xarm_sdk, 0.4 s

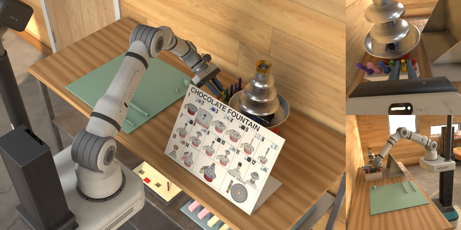R 688 13 125, 4 -82 -56, -100 -4 0, 19. Base. Camera -453 -906 1384, 50 53 -68, 71 -71 -3
arm.set_servo_cartesian([688.0, 13.5, 125.5, -179.5, -55.6, -88.1])
arm.set_gripper_position(143)
base.move(0.0, 0.0, 0.0)

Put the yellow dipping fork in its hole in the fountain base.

arm.set_servo_cartesian([687.4, 16.4, 131.3, -179.5, -55.6, -88.2])
